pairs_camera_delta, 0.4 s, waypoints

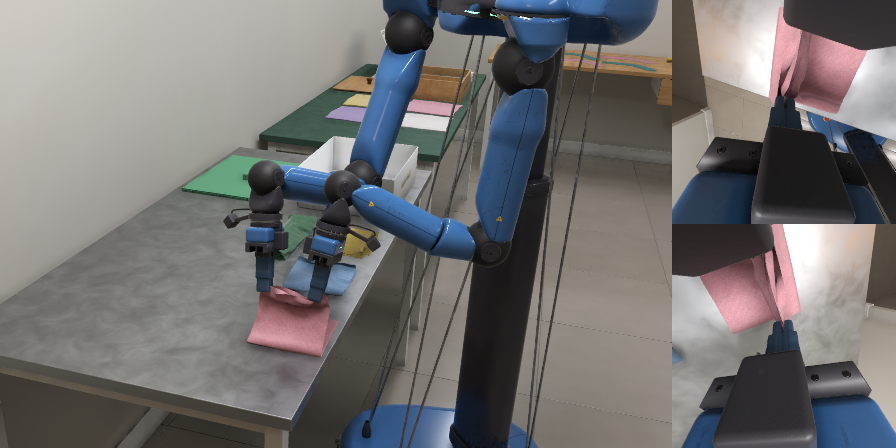R -148 128 1509, -2 100 6, -30 5 -95, 3. L -41 145 1482, -24 96 11, 22 -6 97, 3. Base. Camera 1612, 4 -92 -38

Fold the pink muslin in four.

R: position x=-1 y=+2 z=-2 rotation rx=+0.2 ry=+0.0 rz=+0.0 grip=-3 | L: position x=-1 y=+2 z=-2 rotation rx=+0.2 ry=+0.0 rz=-0.1 grip=+2
